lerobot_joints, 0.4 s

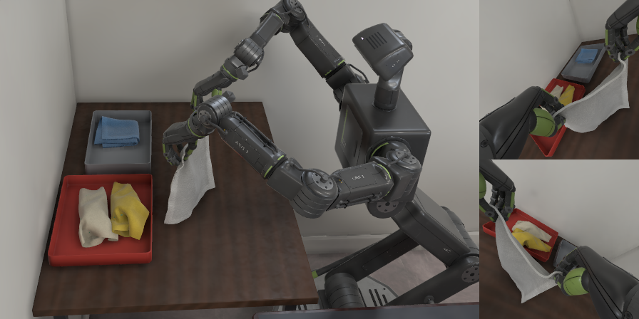R joints 136 29 -115 102 -87 66 -102, 514 -82 1041, 4 11 -99, 100 -8 4, 0, tips 15 49 121, 20 59 126, 4 55 124, -12 52 122, -27 54 109. L joints 103 34 -77 74 96 -73 11, 586 113 1037, -5 -12 -99, -82 57 -3, 0, tips 16 -44 122, 26 -54 125, 4 -54 125, -13 -48 122, -28 -50 109. Torso joints 287. Base. Camera 647 1441 1935, -13 -82 -56, -99 12 6
{"right_j1.pos": 136.3, "right_j2.pos": 29.5, "right_j3.pos": -114.8, "right_j4.pos": 101.6, "right_j5.pos": -87.4, "right_j6.pos": 65.6, "right_j7.pos": -102.1, "right_grip.pos": 0, "right_thumb_x.pos": 15.5, "right_thumb_y.pos": 48.7, "right_thumb_z.pos": 120.7, "right_index_x.pos": 19.9, "right_index_y.pos": 59.2, "right_index_z.pos": 125.7, "right_middle_x.pos": 4.0, "right_middle_y.pos": 55.2, "right_middle_z.pos": 124.3, "right_ring_x.pos": -12.4, "right_ring_y.pos": 52.0, "right_ring_z.pos": 121.7, "right_little_x.pos": -27.2, "right_little_y.pos": 53.6, "right_little_z.pos": 109.1, "left_j1.pos": 103.1, "left_j2.pos": 33.6, "left_j3.pos": -76.5, "left_j4.pos": 74.3, "left_j5.pos": 96.3, "left_j6.pos": -73.4, "left_j7.pos": 10.6, "left_grip.pos": 0, "left_thumb_x.pos": 16.0, "left_thumb_y.pos": -44.2, "left_thumb_z.pos": 122.5, "left_index_x.pos": 25.9, "left_index_y.pos": -53.9, "left_index_z.pos": 125.5, "left_middle_x.pos": 3.8, "left_middle_y.pos": -54.3, "left_middle_z.pos": 124.9, "left_ring_x.pos": -12.6, "left_ring_y.pos": -48.4, "left_ring_z.pos": 121.6, "left_little_x.pos": -28.0, "left_little_y.pos": -50.5, "left_little_z.pos": 109.4, "t1.pos": 286.7, "forward.pos": 0.0, "left.pos": 0.0, "turn_left.pos": 0.0}

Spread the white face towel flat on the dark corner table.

{"right_j1.pos": 136.8, "right_j2.pos": 28.8, "right_j3.pos": -116.8, "right_j4.pos": 113.7, "right_j5.pos": -96.3, "right_j6.pos": 64.7, "right_j7.pos": -88.2, "right_grip.pos": 0, "right_thumb_x.pos": 18.8, "right_thumb_y.pos": 71.0, "right_thumb_z.pos": 107.8, "right_index_x.pos": 20.2, "right_index_y.pos": 39.9, "right_index_z.pos": 117.3, "right_middle_x.pos": 4.3, "right_middle_y.pos": 48.2, "right_middle_z.pos": 121.2, "right_ring_x.pos": -12.4, "right_ring_y.pos": 52.0, "right_ring_z.pos": 121.7, "right_little_x.pos": -27.1, "right_little_y.pos": 53.6, "right_little_z.pos": 109.1, "left_j1.pos": 98.6, "left_j2.pos": 43.1, "left_j3.pos": -76.7, "left_j4.pos": 91.2, "left_j5.pos": 91.6, "left_j6.pos": -67.4, "left_j7.pos": 17.1, "left_grip.pos": 0, "left_thumb_x.pos": 19.5, "left_thumb_y.pos": -71.7, "left_thumb_z.pos": 107.0, "left_index_x.pos": 19.9, "left_index_y.pos": -37.4, "left_index_z.pos": 117.9, "left_middle_x.pos": 4.8, "left_middle_y.pos": -44.7, "left_middle_z.pos": 120.6, "left_ring_x.pos": -12.6, "left_ring_y.pos": -48.8, "left_ring_z.pos": 121.6, "left_little_x.pos": -27.9, "left_little_y.pos": -50.9, "left_little_z.pos": 109.4, "t1.pos": 286.7, "forward.pos": 0.2, "left.pos": 0.0, "turn_left.pos": 0.0}
